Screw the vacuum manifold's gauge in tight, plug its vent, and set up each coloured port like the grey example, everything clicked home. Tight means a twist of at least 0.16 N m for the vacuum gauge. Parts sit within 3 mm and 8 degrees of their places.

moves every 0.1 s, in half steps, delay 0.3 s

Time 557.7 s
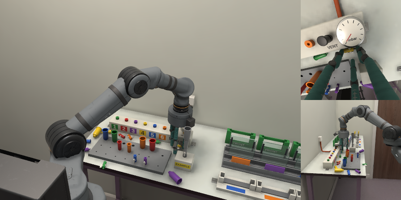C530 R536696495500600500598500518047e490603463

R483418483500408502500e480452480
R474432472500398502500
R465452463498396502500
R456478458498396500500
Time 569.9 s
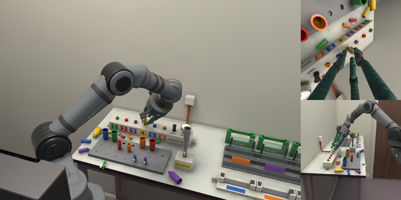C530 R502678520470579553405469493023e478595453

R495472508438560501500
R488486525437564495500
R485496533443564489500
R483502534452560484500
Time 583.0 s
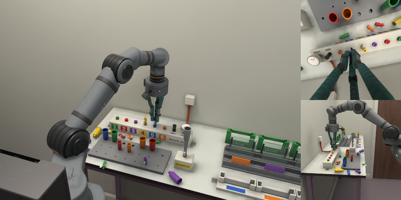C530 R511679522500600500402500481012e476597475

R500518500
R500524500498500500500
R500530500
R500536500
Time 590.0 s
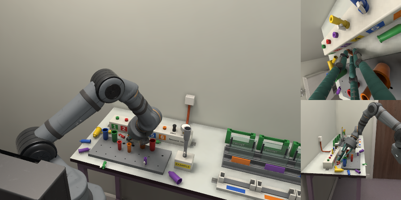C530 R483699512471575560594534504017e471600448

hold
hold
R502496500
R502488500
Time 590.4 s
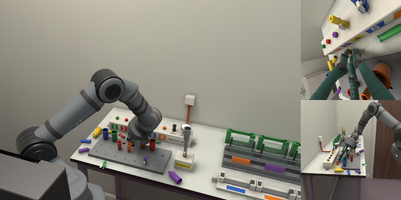C530 R483699512471575560594534504015e471600448

R500470500
R498450500502496496500
R500428500512476477500
R504416500522454454500
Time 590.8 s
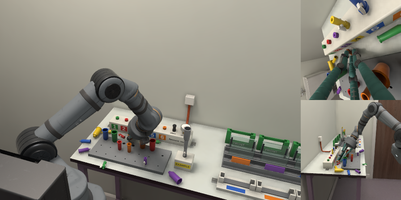C530 R483697512471575560594534504015e470598447

R510418499527442440500
R512428499527436434500
R518436502526434430500
R524444502524436430500
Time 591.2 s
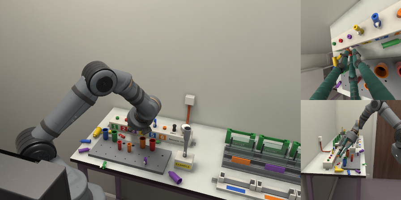C530 R484681512475574562596509528015e462589442

R534452501524436428500
R540458501522434426500e494506480
R548468502520434424500
R550478504518438424500
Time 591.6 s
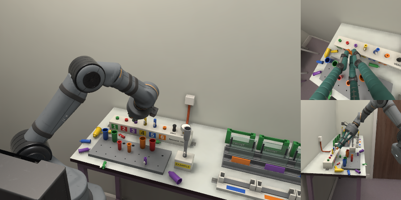C530 R488668513482573566563457565015e456585437

R558488503516438424500
R560494503514438423500
R568502502511440421500
R571510504512442423500e532526503
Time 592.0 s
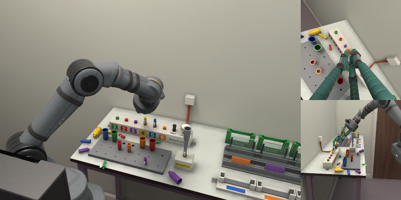C530 R499662513490571570495430571015e458588435

R571524504508448429500e539538505
R565538505505458441500
R546550502503476466500
R528556500503492486500
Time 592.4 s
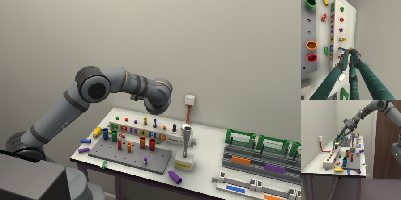C530 R513663514498568573431446548015e465595436

R514544501
R504524500
R498508500
hold
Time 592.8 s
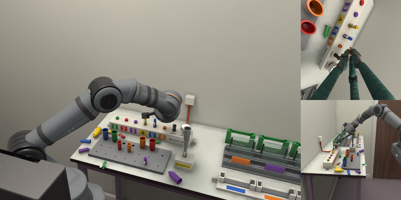C530 R522674514501567575414462535015e471604436

hold
hold
R500508500
R500514502
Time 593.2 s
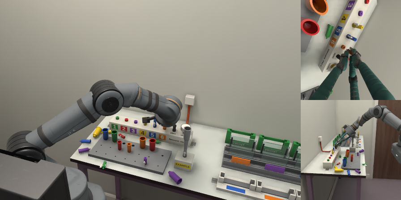C530 R522676514501567575414463535015e471604437

R500518502
R500516500
R500516500
R500516500
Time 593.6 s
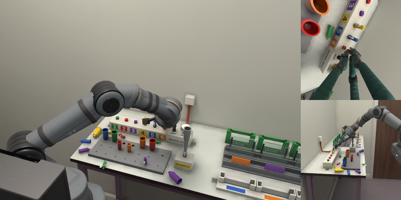C530 R522678515501567574414463535015e472606437

hold
R500504500498500500500
hold
hold
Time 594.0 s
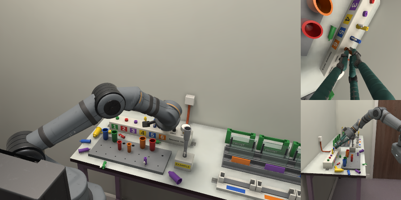C530 R522681515501567575414463535015e472607437

R500500500500500500512
hold
hold
R500500500
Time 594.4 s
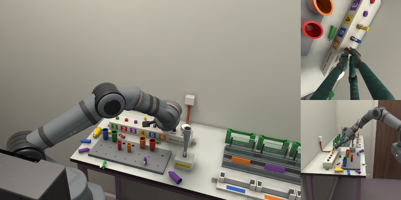C530 R522681515501567574414463535017e472607437

hold
hold
R499496494
R499490488500500500496
R500478478496502504500
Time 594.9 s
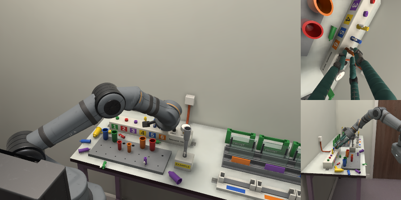C530 R522681515501567574414463535027e472607437

R499470470489508509500
R498468474472520520500
R495468488455534532500
R499476506445544533500
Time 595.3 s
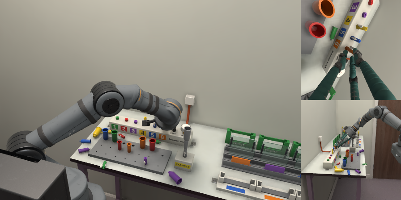C530 R522677510501570572416462539023e471603436

R502484520442548529500
R502490526444550523500
R504494528447548517500e538524597
R503500530453544512500
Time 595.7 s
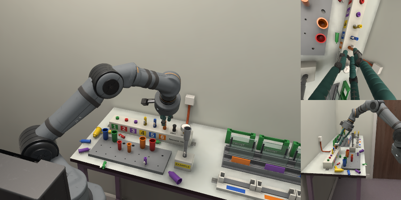C530 R521671510500591541441467574023e472593450

R500502528460540507500
R502504522474528502500
R499506514486516501500
R497502506494506501500
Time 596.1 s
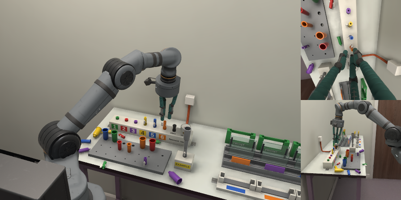C530 R522671516500600507473493596023e481599469

hold
hold
hold
hold
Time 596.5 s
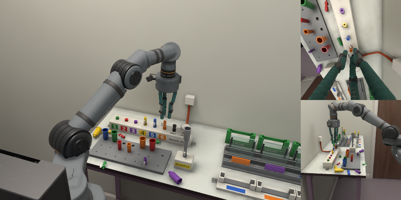C530 R522671518500600500480500598023e484601474

R500508500
R502516500500502500500
R502526500500504500500
R502532500
R500534500500502500500
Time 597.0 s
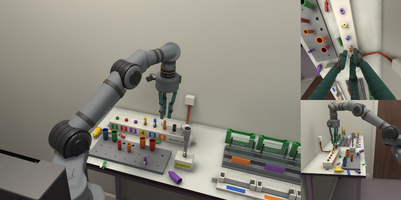C530 R522672518500600500480500598023e483602474

R500530500500502500477
R500522498
R500514500
hold
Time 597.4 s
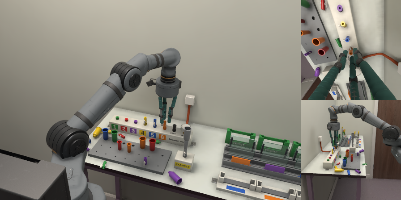C530 R522679518500600500482500598023e483605474

hold
hold
hold
R500494500
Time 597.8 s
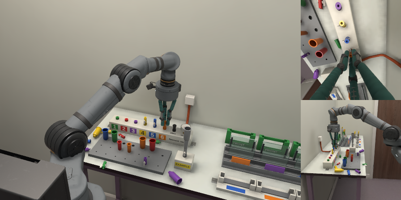C530 R522681518500600500482500598013e483606474

R500488500500496500500
R500480498500482500500
R500478498500462500500
R500482500500436500500
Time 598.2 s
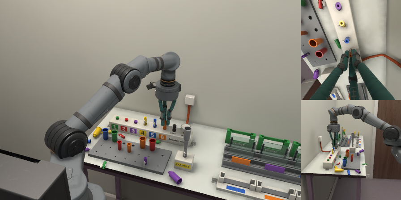C530 R522680518500600500482500598012e483605474

R500488500500416500500
R500490500500408500500e504488500
R500492500500406500500
R498492500500404500500
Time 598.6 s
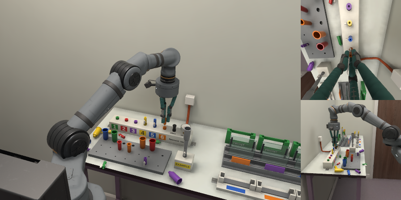C530 R522676518500600500448500586012e483601473

R500492500500404500500
R500496500500410502500
R500500500500416502500
R500506500502444500500
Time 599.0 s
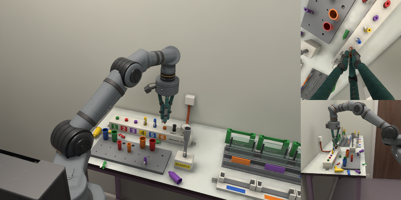C530 R522674518500600500405500532012e484598473

R500510500502474500500
hold
R500502500500498500500
hold
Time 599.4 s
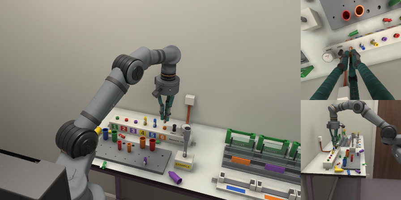C530 R522675518500600500402500482012e485596472

hold
R500506500500492500500
R502514502500486500500
R502518500500488500500
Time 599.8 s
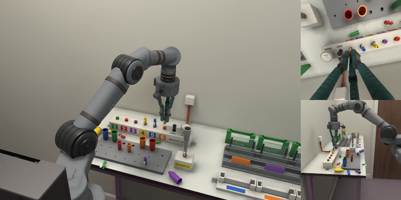C530 R522676518500600500402500480012e485596472

R500516500
R498516500
R500516500
R500516500
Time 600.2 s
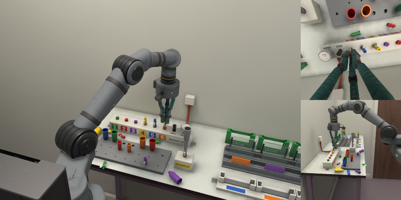C530 R523679518500600500404500473012e485597473

R500516500e494512502
R500516500
R500524500
R500530500
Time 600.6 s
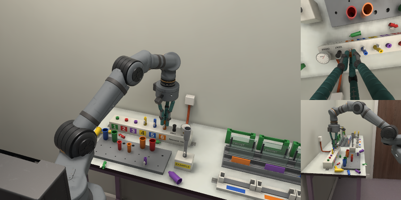C530 R522681518500600501404500473012e485598473

R500534500498500500500
R500536500
R500534500
R500522500
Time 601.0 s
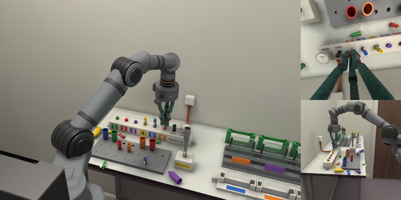C530 R522682518501600501404501473012e484599473

R500510500
R500506500
R500502500
hold
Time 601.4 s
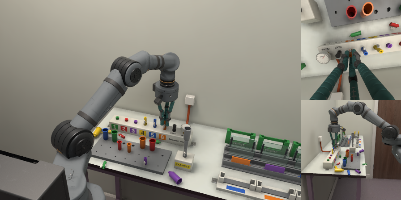C530 R522682518501600500404501473012e484599473

hold
R500500500
R500498500
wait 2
R500500500
R500502500500500502511
hold
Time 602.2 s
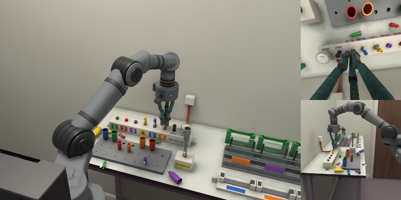C530 R522682518501600500404500473012e484599473

hold
hold
hold
hold
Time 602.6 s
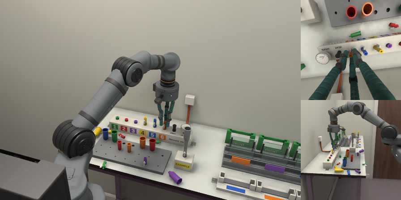C530 R522682518500600500404500473023e485599473

R500494500
R500484500
R498470498
R491460493500504500500
R470462476500508500500
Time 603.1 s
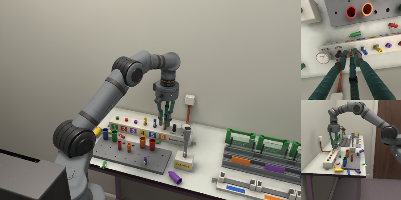C530 R522680518500600500404500473023e485598473

R444470457500514500500
R417478439500524500500
R399486426498532500500
R395494419498536500500
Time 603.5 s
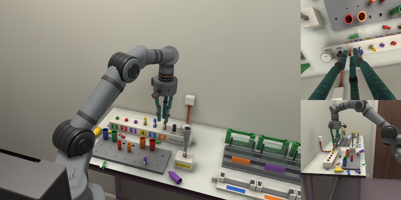C530 R516673513500600501402500478023e478591468

R393498417498538500516
R393500417496540500500
R393502419496542502500
R395510419496542502500
